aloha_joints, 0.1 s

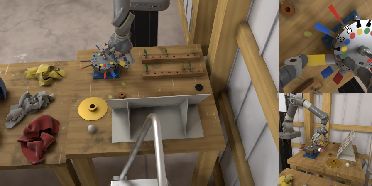R joints 17 34 22 89 -44 79 114, 628 -55 132, -11 -13 -99, -56 -81 17, 68, tips 0 -46 176, 30 95 175, 0 45 178, -30 95 176. Torso joints 750. Base. Camera 1717 162 1217, -63 -7 -77, -8 100 -3
[0.302, 0.600, 0.381, 1.557, -0.764, 1.374, 1.996, 0.45, 0.000, -0.046, 0.176, 0.030, 0.095, 0.175, 0.000, 0.045, 0.178, -0.030, 0.095, 0.176, 0.750, 0.000, 0.000, 0.000]

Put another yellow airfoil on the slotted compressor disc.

[0.295, 0.633, 0.356, 1.532, -0.761, 1.367, 2.050, 0.35, 0.000, -0.033, 0.174, 0.030, 0.095, 0.176, 0.000, 0.026, 0.175, -0.030, 0.096, 0.176, 0.750, 0.000, 0.000, 0.000]
